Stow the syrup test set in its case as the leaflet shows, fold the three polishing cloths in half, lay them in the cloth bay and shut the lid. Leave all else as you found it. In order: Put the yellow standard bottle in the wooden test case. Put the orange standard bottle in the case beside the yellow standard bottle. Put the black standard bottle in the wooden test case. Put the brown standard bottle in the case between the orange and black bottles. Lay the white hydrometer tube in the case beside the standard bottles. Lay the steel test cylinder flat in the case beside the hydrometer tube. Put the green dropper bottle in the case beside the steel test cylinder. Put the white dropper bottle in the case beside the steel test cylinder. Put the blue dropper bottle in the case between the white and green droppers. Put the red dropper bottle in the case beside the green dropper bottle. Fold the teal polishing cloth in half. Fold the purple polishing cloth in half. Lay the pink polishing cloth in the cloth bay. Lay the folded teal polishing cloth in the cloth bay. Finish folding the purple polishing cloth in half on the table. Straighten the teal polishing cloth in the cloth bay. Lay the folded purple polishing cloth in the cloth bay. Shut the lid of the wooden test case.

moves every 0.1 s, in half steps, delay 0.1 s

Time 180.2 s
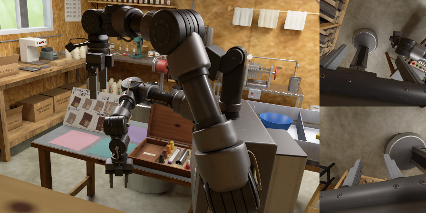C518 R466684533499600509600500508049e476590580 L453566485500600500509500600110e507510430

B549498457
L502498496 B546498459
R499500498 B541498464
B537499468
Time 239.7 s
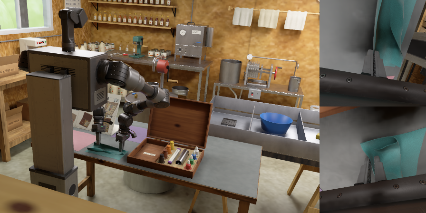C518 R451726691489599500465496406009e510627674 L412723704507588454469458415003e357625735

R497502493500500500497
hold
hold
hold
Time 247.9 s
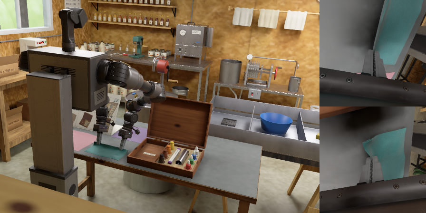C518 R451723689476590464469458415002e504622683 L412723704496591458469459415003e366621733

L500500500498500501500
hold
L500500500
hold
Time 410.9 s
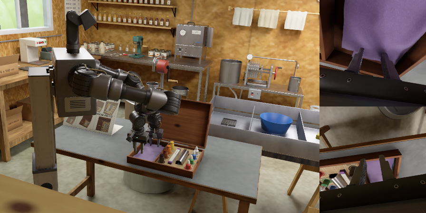C518 R482695632506598520404500527030e517602576 L505722709505597524402500520040e462615716

L509500490
L506496494
L503490497
L502486501
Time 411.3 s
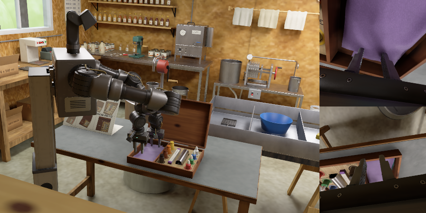C518 R483695632505598520404500527030e517602576 L507721707505597524402500520040e463615714

L503486503
L504490508501498503500
L506494513501498504500
L510498516502498507500
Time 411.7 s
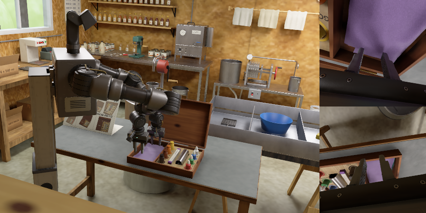C518 R483695632506598520404500527030e517602576 L507719708504597524402499519040e463613715

L510500516502498507500
L508500513
L507498511501498504500
hold
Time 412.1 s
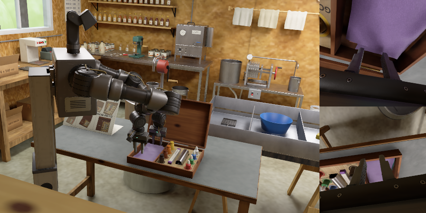C518 R483695632505598520404500527030e517602576 L509719711500597525402495518040e464614711

hold
hold
L499504497499496502503
L495510496501492504500
L495514496
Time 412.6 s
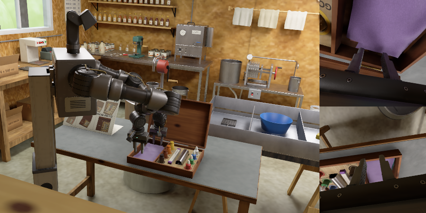C518 R483695632505598520404500527030e517602576 L509719712498597525402494516042e464615708

L497512497
L498508499
L499506502
L499506502
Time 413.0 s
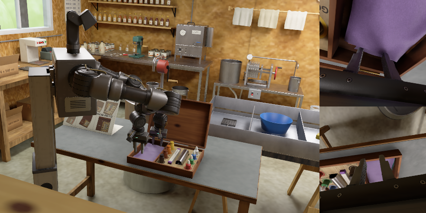C518 R483695632505598520404500527030e517602576 L509721711495597525401492514043e464618704

L500506500
hold
hold
hold
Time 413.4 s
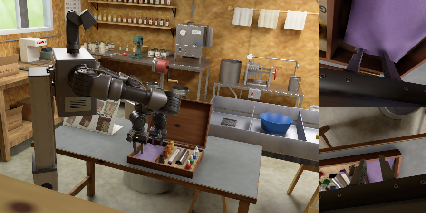C518 R483695632506598520404500527030e517602576 L509722711496597525401492514043e464618703

hold
L498506499499500497500
L498506499499500496500
L500506500499500496500
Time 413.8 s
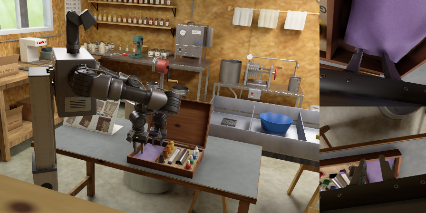C518 R483695632506598520404500527030e517602576 L509722711497597525401493514043e464618704

L500506500499500497503
L497504501500502500500
L496504501500504500506
L495504503500506500500
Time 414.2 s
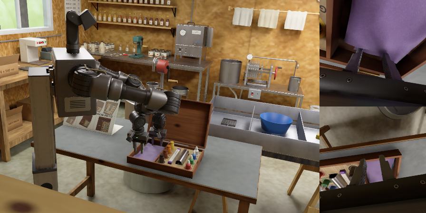C518 R483695632506598520404500527030e517602576 L509722711498597525401495515049e464618707

L495504503499506497504
L495504503
L495504503500504500500
hold
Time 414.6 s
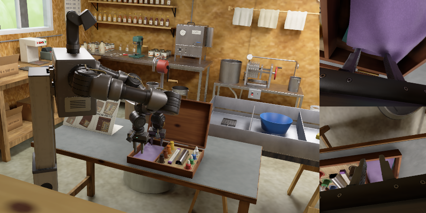C518 R483695632506598520404500527030e517602576 L508722712500597525402496518053e463617710

hold
hold
L496504501500502500504
L495504503500504500508
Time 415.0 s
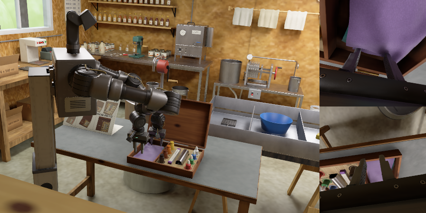C518 R483695632506598520404500527030e517602576 L508722712500597525402495519053e463616711

L495504503498504499500
L495504503498504499504
L495504503500504500500
L495504503500504500504
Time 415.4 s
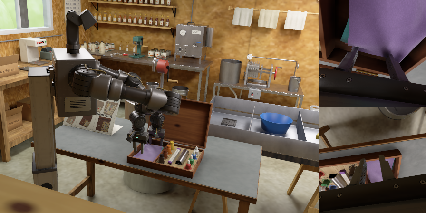C518 R483695632506598520404500527030e517602576 L507722712501597524402496522064e463616713

L493504502
L493504502500504500504
L495504503
L495504503
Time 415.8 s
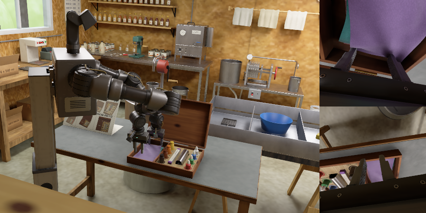C518 R483695632506598520404500527030e517602576 L506722712502597524403496524071e462616714

L495504503500502500500
hold
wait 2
L500502500
L501498498
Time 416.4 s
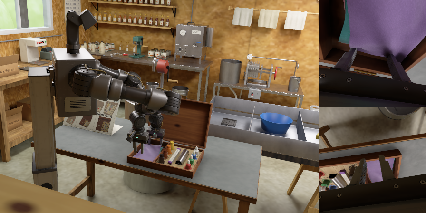C518 R483695632506598520404500527030e517602576 L506722713502597525403496525071e462615715

L501492496
L502488494
L502482494
L501476492
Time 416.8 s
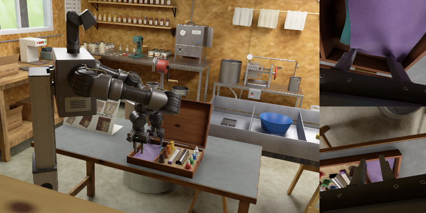C518 R483695632505598520404500527030e517602576 L506721712502597525403496525071e462614715

L499470489
L498468487
L497466489
L497466489
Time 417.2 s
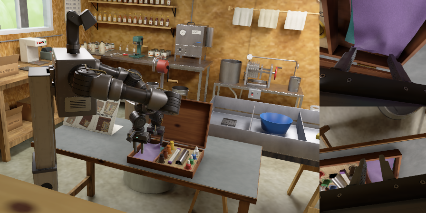C518 R483695632505598520404500527030e517602576 L506716710502597525403496525071e463611717

L497472489
L499478491
hold
hold
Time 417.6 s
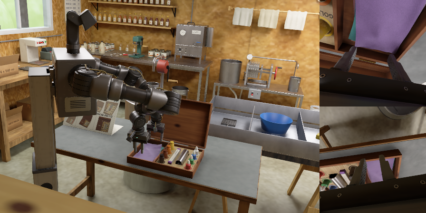C518 R483695632505598520404500527030e517602576 L506710708502597525403496525071e464607719

hold
R504498495 L498492499499502497500
R506496489500498500504 L497482497499506496496
R511492478 L496464494501510492500
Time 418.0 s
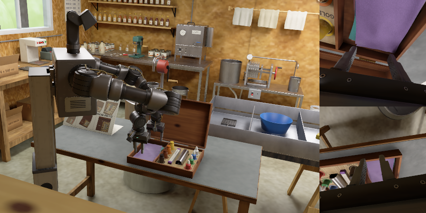C518 R483695631505598520404500527030e517602576 L505709708504597524403497526071e464606719

R517488468497498501507 L493448489503514490492
R527484456496498501500e508474456 L493430489504520489500
R531482451496498501503e508470448 L493418489502524486497
R533484450496498501500e506474443 L496416492503526484500
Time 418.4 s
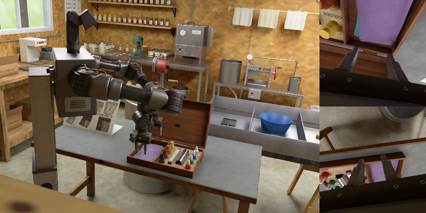C518 R487692624505598518403500525040e519599569 L504697706513596525407503537060e463599726

R535484450497498501500e502476435 L500418494503528484500
R538486454497498501500 L505424497504530482500
R538488455497498501504 L510428501504530482496
R537492457496498499500 L514432502502530482500
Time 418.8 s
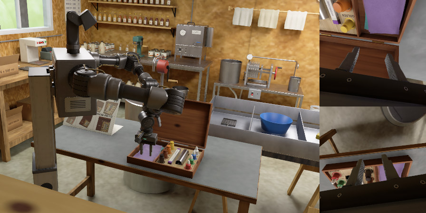C518 R494689615504599516403500524044e519594557 L504682705530593523417513554056e460587734

R536492459498498499500 L518434504502532482500
R536492461497498501500 L517438506504532480500
R538490462497498501503 L517436506504532480497
R538492460 L517434506502530480500
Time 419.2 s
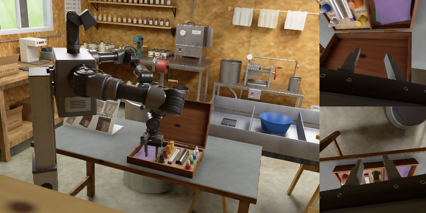C518 R501688607503599515403500522044e518591546 L507670706544588517431521569056e455579742

R538492460498498499500e490482459 L517434506502530480500
R536492461e490478465 L517436506504530480500
R536492461496498501503e492482466 L517436506504532482496
R536492461e490488465 L522438509502532482500
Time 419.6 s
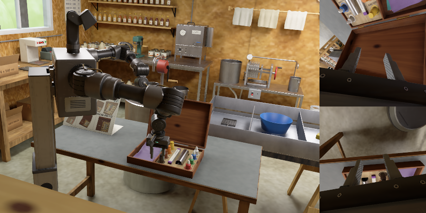C518 R508686600503599514402500521047e516587537 L511657706558581509450527583053e447573752

R535492463e489488469 L527440513502532480500
R535492465498498499500e490486474 L534444517502532480500
R532494466e489492475 L539446521504532480496
R531494468497498501500 L544450527504532480500
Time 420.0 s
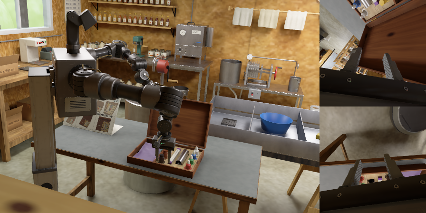C518 R516684591502599512402500520050e514585531 L517644709570572495476530592045e436572761

R533496471 L546450528502532480500
R533494471498500499500 L546452528502530480500
R530494472496498499500 L545454529502530480496
R528494473 L545458529504530482500
